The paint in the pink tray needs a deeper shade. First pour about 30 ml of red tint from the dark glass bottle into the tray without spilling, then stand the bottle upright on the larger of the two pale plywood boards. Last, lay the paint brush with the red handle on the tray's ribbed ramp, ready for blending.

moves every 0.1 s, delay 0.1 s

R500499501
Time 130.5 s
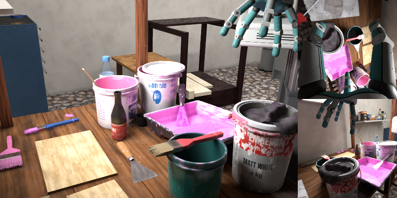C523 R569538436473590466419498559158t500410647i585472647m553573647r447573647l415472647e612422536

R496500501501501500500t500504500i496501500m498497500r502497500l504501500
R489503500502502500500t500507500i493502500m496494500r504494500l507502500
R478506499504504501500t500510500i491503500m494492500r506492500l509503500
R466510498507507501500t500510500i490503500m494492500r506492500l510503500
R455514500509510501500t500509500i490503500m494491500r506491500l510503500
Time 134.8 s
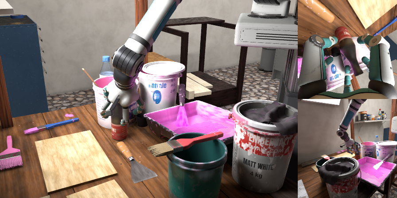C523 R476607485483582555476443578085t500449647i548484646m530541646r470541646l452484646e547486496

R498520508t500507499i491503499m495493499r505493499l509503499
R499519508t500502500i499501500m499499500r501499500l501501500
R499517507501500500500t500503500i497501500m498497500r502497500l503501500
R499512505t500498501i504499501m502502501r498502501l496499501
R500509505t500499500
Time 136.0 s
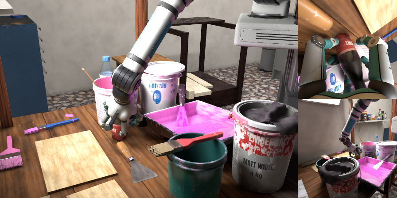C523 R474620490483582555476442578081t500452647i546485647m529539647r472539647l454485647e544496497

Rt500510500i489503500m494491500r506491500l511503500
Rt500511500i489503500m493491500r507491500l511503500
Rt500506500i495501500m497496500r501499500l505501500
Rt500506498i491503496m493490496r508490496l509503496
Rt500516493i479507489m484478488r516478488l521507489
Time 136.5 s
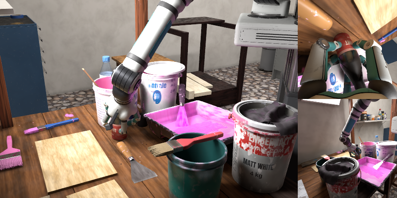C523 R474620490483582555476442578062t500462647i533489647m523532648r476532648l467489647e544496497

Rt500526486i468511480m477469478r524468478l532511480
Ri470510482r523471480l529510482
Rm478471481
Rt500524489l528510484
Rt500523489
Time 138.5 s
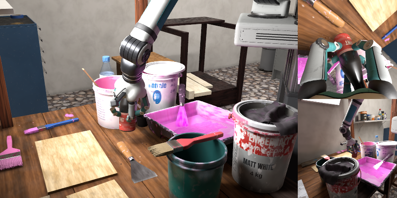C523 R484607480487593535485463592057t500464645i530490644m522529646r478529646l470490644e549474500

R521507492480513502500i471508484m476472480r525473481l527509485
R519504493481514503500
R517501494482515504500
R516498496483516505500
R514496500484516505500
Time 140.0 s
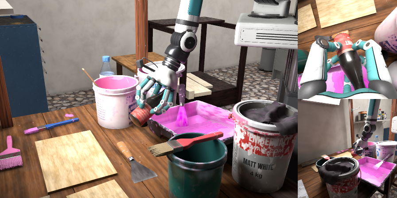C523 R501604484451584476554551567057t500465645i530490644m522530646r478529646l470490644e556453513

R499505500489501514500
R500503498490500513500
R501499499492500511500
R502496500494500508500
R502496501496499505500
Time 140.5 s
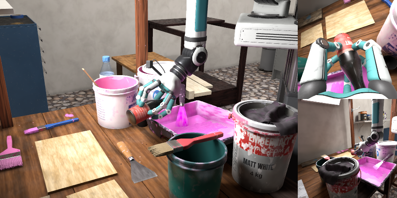C523 R499605484432564463541574553057t500465645i530490644m522530646r478530646l470490644e548464511

R502497501498499503500
hold
R501498500
hold
hold
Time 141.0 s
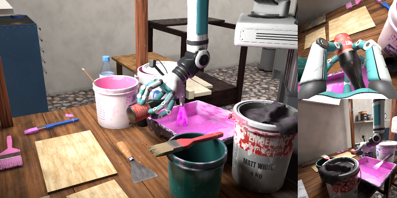C523 R500605484430560461538577551057t500465645i530490644m522530646r478530646l470490644e548465511

hold
hold
hold
hold
hold
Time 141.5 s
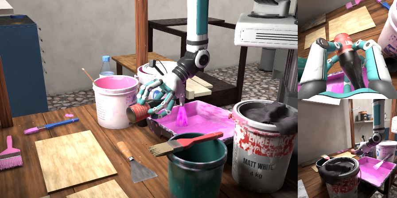C523 R499605484430560461538577551057t500465645i530490644m522530646r478530646l470490644e548465511

hold
hold
Rm474472479r527474480
hold
hold
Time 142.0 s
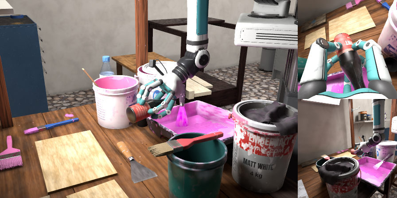C523 R499605484430560461538577551057t500465645i530490644m522530646r478530646l470490644e548465511

R502498500499500501500
hold
R501497501499500502500
hold
R501497501499500501500t500525489i469510482m477469480r523469480l531510482
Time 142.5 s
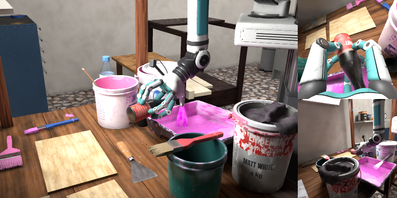C523 R499604484429559461537578550057t500465645i530490644m522530646r478530646l470490644e548466511

hold
hold
hold
hold
hold
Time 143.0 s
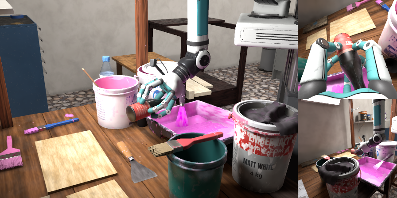C523 R499604484429558460536579550057t500465645i530491644m523530646r477529646l471490644e547466511

hold
hold
hold
hold
R502497501499500501500
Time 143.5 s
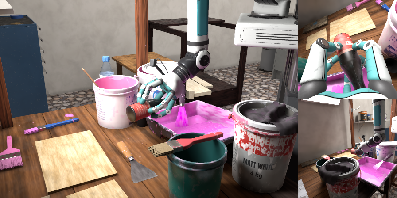C523 R499604484429558460536579550057t500465645i530491644m523530646r477529646l471490644e547466511

R502497501499500502500
R502497501499500502500
hold
hold
hold
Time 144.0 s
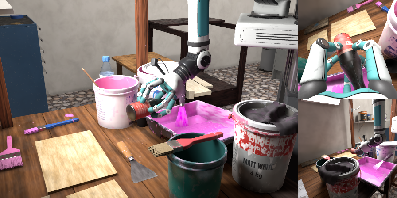C523 R500603484428556459535580549057t500465645i530491644m523530646r477529646l471490644e547466511

hold
hold
hold
hold
hold
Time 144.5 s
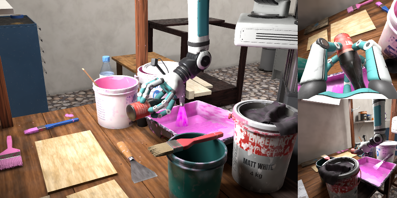C523 R500603484428556459535580549057t500465645i530491644m523530646r477529646l471490644e547466511

R501497501499500501500
hold
R501498501499500501500
R502497500499500502500
hold
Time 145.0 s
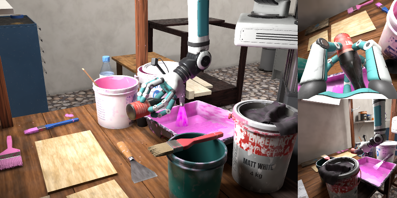C523 R499603484427554459534581548057t500465645i530491644m523530646r477529646l471490644e547467510

hold
hold
hold
hold
R501498501
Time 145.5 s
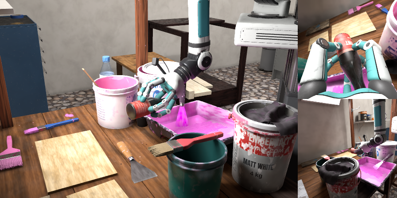C523 R500603484426554458533582547057t500465645i530491644m523530646r477529646l471490644e547467510

Ri468509482m476469479r525470480
hold
hold
hold
hold
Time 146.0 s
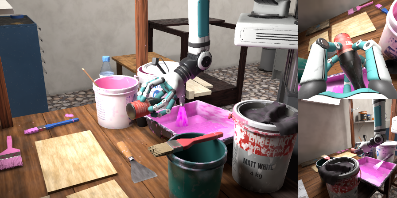C523 R500602484426554458533582547057t500465645i530491645m523530646r478529646l471490644e547467510

R501498501499500501500
R501496501498500502500
hold
hold
hold
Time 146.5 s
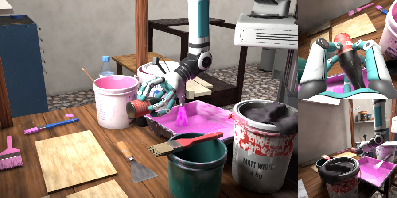C523 R499602484426552458532583546057t500465645i530491645m523530646r478529646l471490644e546467511

hold
hold
hold
hold
hold
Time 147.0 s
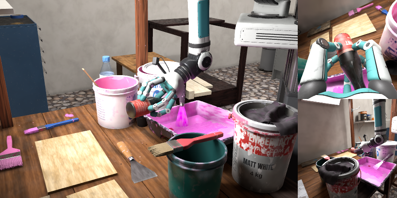C523 R499602484426552458532583546057t500465645i530491645m523530646r478529646l471490644e546467511

hold
hold
hold
R502498501499500501500
hold
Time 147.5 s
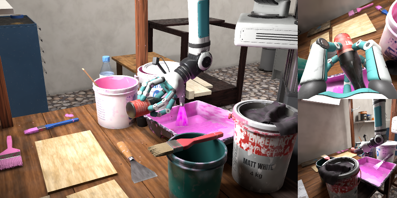C523 R499602484426552458532583546057t500465645i530491645m523530646r478529646l471490644e546467511

hold
R501498500500500501500
hold
R501497501499500501500
hold
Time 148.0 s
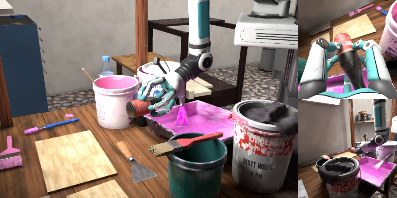C523 R500602484425550457530584545057t500465645i530491645m523530646r478529646l471490644e546468510

hold
hold
hold
hold
hold
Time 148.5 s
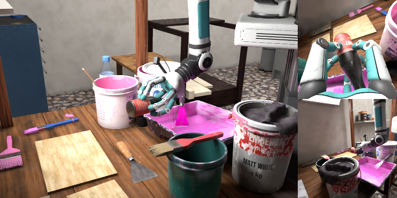C523 R500601484425550457530584545057t500465645i530491645m523530646r478529646l471490644e546468511

hold
hold
hold
hold
hold
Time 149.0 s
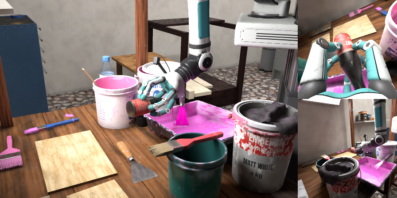C523 R500601484425550457530584545057t500465645i530491645m523530646r478529646l471490644e546468511

hold
Ri468508481r525471479l530511482
hold
hold
hold
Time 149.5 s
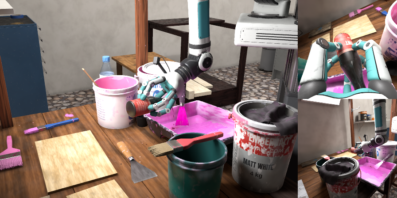C523 R500601484425550457530584545057t500465645i530490644m523530646r478530646l471491644e546468511

hold
hold
hold
hold
hold
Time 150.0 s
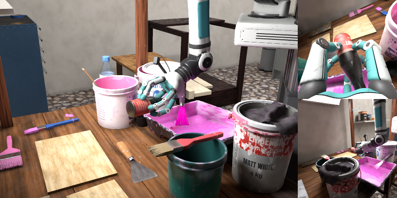C523 R500601484425550457530584545057t500465645i530490644m523530646r478530646l471491644e546468511

hold
hold
hold
hold
hold
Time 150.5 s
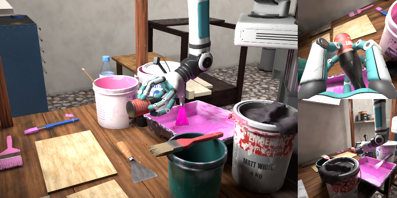C523 R500601484425550457530584545057t500465645i530490644m523530646r478530646l471491644e546468511

hold
hold
hold
R502498500500500501500
hold
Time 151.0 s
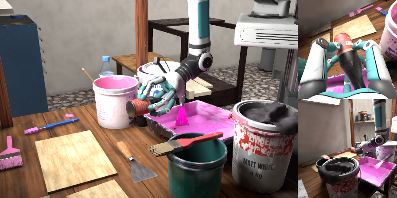C523 R500601484425550457530584545057t500465645i530490644m523530646r478530646l471491644e546468511

hold
R501498501
hold
hold
hold
